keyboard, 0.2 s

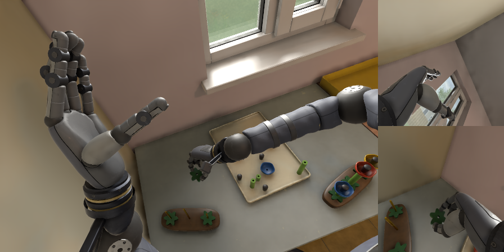R -84 673 318, -26 94 -24, -70 -1 71, 20, tips 16 22 124, 16 69 126, 7 45 64, -10 42 57, -21 41 52. L -106 130 179, 66 -60 45, 75 55 -38, 96, tips 15 12 123, 21 -106 124, 4 -106 125, -13 -107 122, -28 -104 102. Camera 811, -13 78 61, 99 17 0

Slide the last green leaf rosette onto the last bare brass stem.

R> a17 r13 s40 q6 x15
